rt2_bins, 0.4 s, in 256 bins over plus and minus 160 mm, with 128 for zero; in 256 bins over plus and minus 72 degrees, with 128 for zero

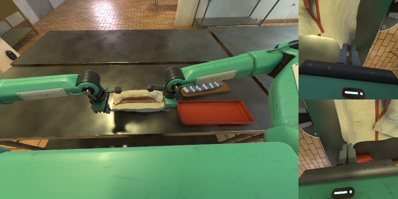R 408 -102 92, -2 2 -100, 100 1 -2, 2. L 401 210 92, -1 -1 -100, -100 -2 1, 9. Base. Camera 127 -1 582, 57 -2 -82, -3 -100 0

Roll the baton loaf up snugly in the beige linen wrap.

0 182 129 172 128 135 128 250 182 129 172 128 135 128 235 128 128 128
